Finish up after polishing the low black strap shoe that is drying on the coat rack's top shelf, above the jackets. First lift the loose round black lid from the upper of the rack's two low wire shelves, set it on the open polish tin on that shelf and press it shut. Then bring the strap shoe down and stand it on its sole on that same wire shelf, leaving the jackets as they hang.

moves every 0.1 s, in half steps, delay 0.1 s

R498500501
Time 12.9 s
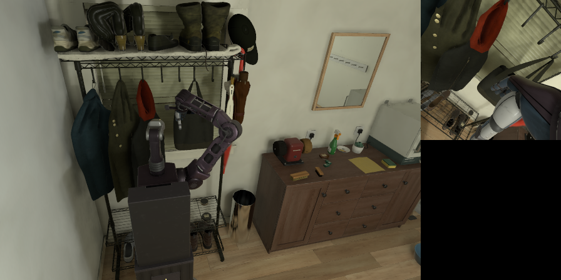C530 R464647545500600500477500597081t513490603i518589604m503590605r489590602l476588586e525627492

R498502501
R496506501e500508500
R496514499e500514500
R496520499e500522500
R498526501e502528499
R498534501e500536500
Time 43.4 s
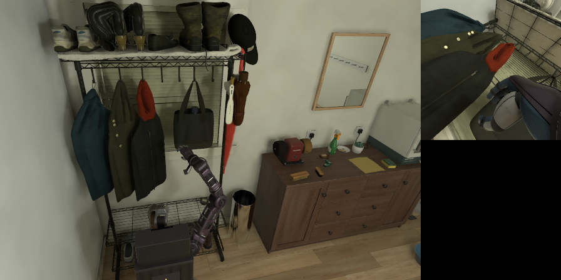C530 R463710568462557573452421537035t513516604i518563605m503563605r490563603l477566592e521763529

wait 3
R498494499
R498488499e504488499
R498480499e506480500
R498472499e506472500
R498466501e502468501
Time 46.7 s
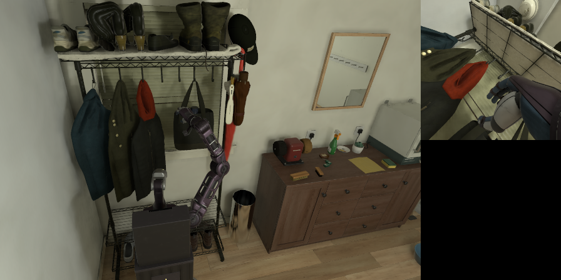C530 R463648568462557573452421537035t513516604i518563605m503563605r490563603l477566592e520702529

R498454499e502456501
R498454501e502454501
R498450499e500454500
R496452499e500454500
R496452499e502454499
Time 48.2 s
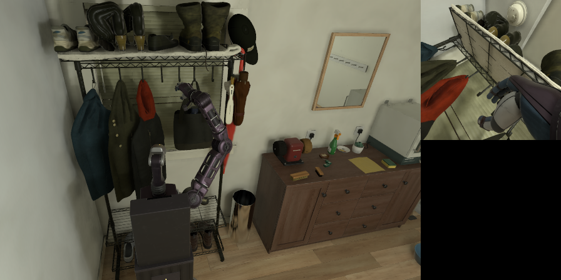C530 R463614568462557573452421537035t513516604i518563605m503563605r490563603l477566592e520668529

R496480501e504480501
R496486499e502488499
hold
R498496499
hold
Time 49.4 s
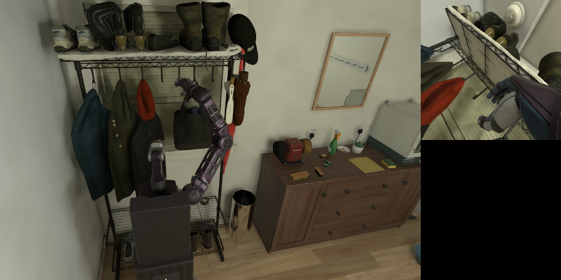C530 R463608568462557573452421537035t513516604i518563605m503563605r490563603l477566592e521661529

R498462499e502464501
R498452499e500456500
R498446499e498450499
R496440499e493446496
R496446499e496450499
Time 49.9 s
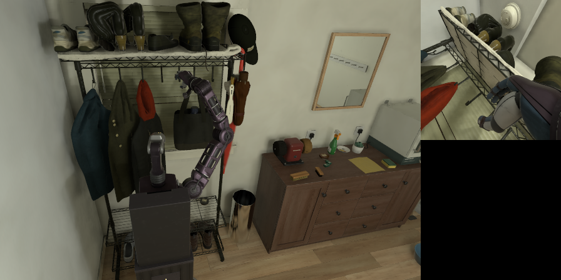C530 R463598568462557573452421537035t513516604i518563605m503563605r490563603l477566592e520651529

R496450499e498454501
R498452499e502456499
R498452499e502456499
R498456499e504458501
R498456499e504458501
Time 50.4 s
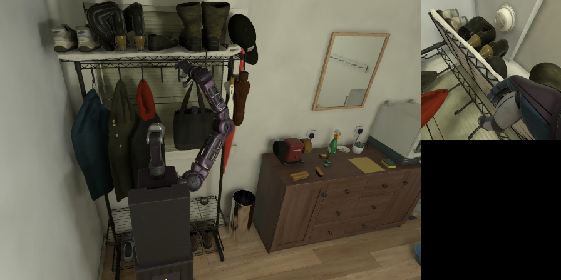C530 R463585568462557573452421537035t513516604i518563605m503563605r490563603l477566592e519638528

R498454499e502456499
R496454499e502456499
R496452499e500456500
R498454499e502456501
R498452499e502456499
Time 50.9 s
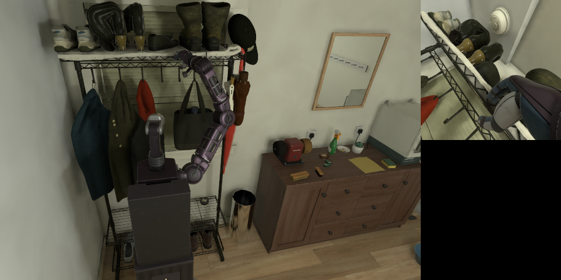C530 R463574568462557573452421537035t513516604i518563605m503563605r490563603l477566592e520627528

R498454499e502456501
R496452499e502454499
R496452499e502454499
R498454499e504456501
R498454499e504456501
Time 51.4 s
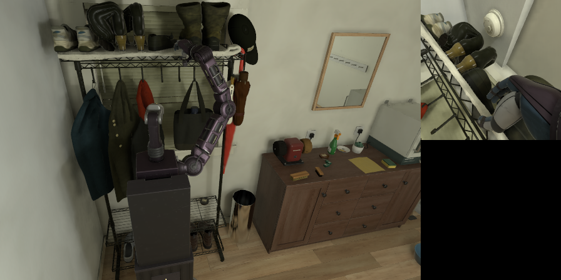C530 R463562568462557573452421537035t513516604i518563605m503563605r489563603l477566592e520615528

R498454499e502456501
R496454499e500456500
R496454499e500456500
R496454499e502456499
R498454499e502456499
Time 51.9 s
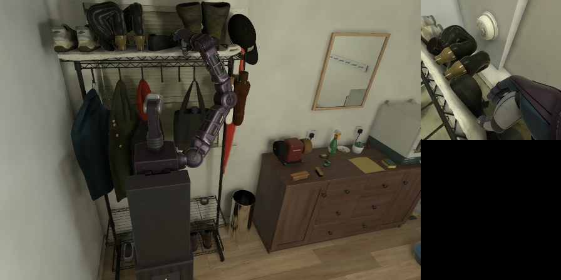C530 R463550568462557573452421537035t513516604i518563605m503563605r490563603l477566592e520604529

R498454499e502456499
R498456499e502458501
R496456499e502456501
R496454499e502456499
R496454499e502456499
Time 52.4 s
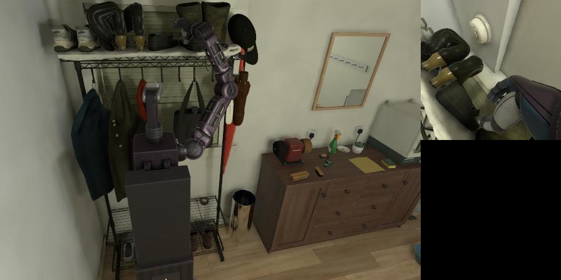C530 R463539568462557573452421537035t513516604i518563605m503563605r490563603l477566592e520593529

R495458497e507460502
R497466497e511466503
R498476499e509476502
R498486501e504486501
hold
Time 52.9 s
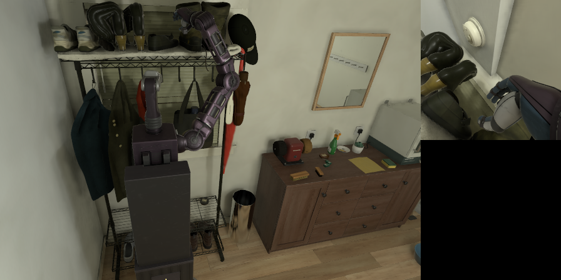C530 R463530568462557573452421537035t513516604i518563605m503563605r490563603l477566592e521583529

hold
hold
R487502506500498494500
R477508515501498487500
R464514527500498479500e478488504
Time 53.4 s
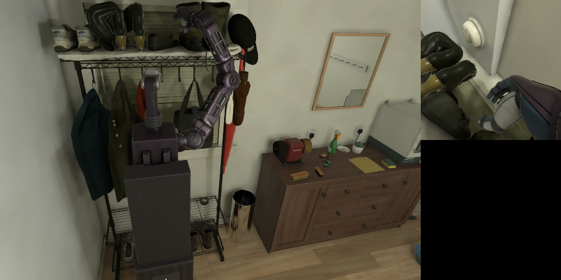C530 R463530568462558573451421537035t513516604i518563605m503563605r490563603l477566592e521582529

R456518535501500473500e473484499
R449520541501500468500e462482505
R446524544503498466500e451484512
R443526547502498464500e448484513
R447524546501498466500e447482505
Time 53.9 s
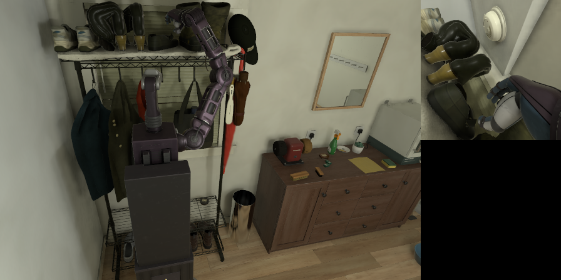C530 R453535578476564573433435536035t513516604i518563605m503563605r490563603l477566592e512578531

R453520540501500473500e453484503
R461516532502500479500
R469510523502500485500
R477508515501500489500
R488504508500500494500
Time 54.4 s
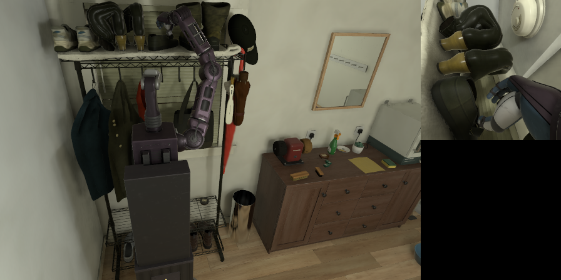C530 R443540587490568573420451535035t513516604i518563605m503563605r490563603l477566592e500575532

hold
R497498497
hold
hold
hold
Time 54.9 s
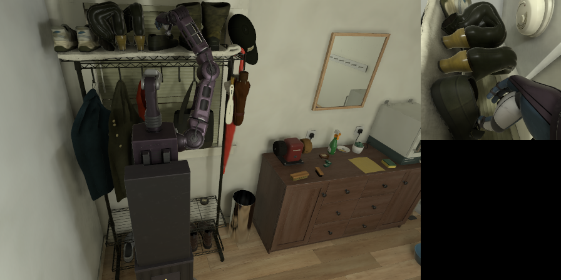C530 R442540589492568573419453535035t513516604i518563605m503563605r490563603l477566592e499575533

hold
R495498495
hold
hold
hold
R497508503496498501500
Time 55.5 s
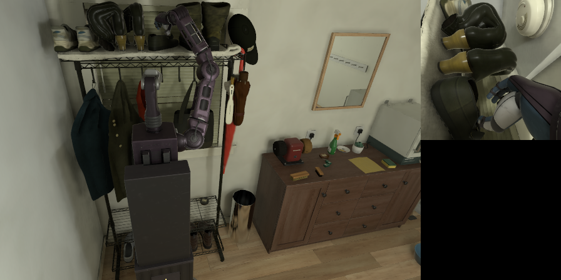C530 R442540588492568573419453535035t513516604i518563605m503563605r490563603l477566592e498575533

R498518507494496502500
R498528513491494505500
R496534516489494505500
R496536516491494505500
R495532512494496502500t500504500i500495500m500496500r500495500l500496500
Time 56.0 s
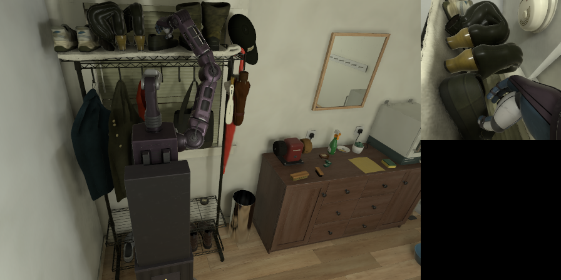C530 R441546591487572568419453535035t513516604i518563605m503563605r489563603l477566592e501578536

R496526507
R495522504m500495500l500496500
Rt500503500m500499500l500497500
R496504499t501517496i500491498m500496499
Rt500506499i500496499m500498499
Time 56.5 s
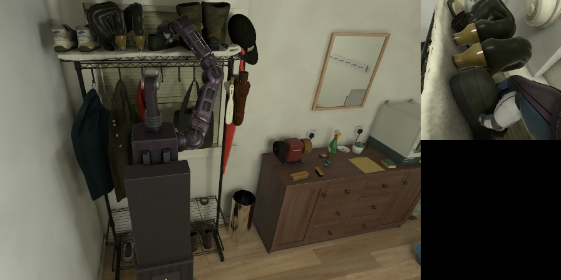C530 R441552593486573567419453534025t513521604i518558605m503559605r490559603l477561592e504581539

Rt501515496i499491498m500494499r500494500l500494500
Rt503523489i499487495m500492497l500494500
Rt504532481i499482492m500489496
R497498497t503525485i500487494m500493497r501492497
Rt504526484i500485493m500492497r501490496
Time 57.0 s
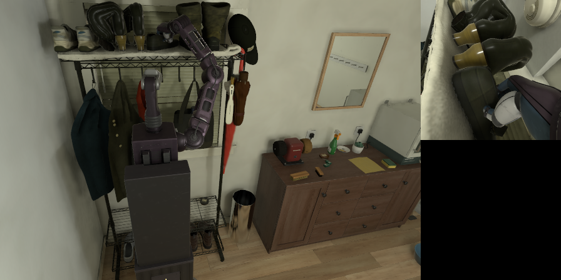C530 R441552593486573567419453534003t513535600i516549603m503553603r489556603l477554592e504581539

R499498496
Rt504528483i500481492m501488497r501492497l500495500
Rt504528482r501494498
Rt504529481i501480491l500495500
Rt504530480i501479490m500489495l500496500
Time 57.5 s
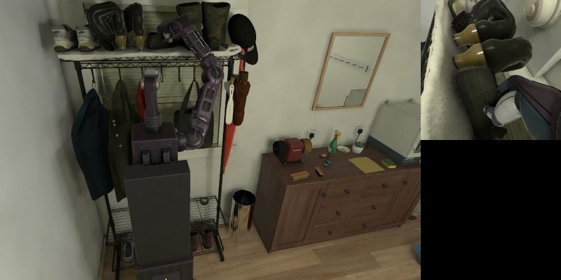C530 R441552593486573567419453534001t514535601i516548603m504550604r490553602l477550592e504581539

Rt504531480i500479490m500488495
R499500498i500479490
R502500499
hold
Rt504532479i499478489r500496499l500499500
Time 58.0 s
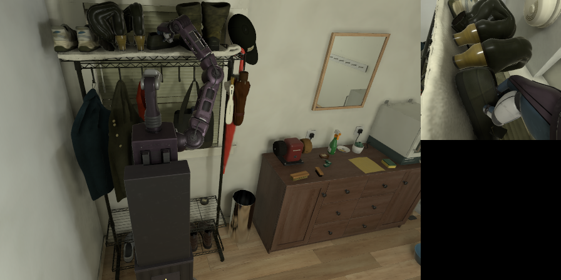C530 R441552593486573567419453534000t514535601i517547604m503549605r490553602l476547592e504581539

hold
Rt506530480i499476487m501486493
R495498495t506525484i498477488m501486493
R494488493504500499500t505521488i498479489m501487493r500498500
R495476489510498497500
